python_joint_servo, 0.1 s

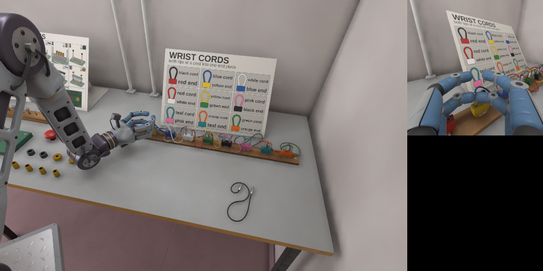R joints -57 45 128 39 -84 85, 774 425 77, 95 31 -1, 31 -95 1, 15, tips 18 -11 141, 18 20 144, -18 8 131, -18 -9 131. Torso joints 300. Camera 601 -259 622, 38 63 -67, 87 -49 3
arm.servo_j([-1.001, 0.792, 2.238, 0.688, -1.473, 1.487])
arm.gripper.move(0.015)
arm.move_thumb(0.018, -0.011, 0.141)
arm.move_index(0.018, 0.020, 0.144)
arm.move_middle(-0.018, 0.008, 0.131)
arm.move_ring(-0.018, -0.009, 0.131)
torso.move(0.300)

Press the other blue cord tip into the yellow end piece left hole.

arm.servo_j([-1.000, 0.808, 2.233, 0.687, -1.481, 1.494])
arm.move_middle(-0.018, -0.018, 0.110)
arm.move_ring(-0.018, 0.018, 0.110)
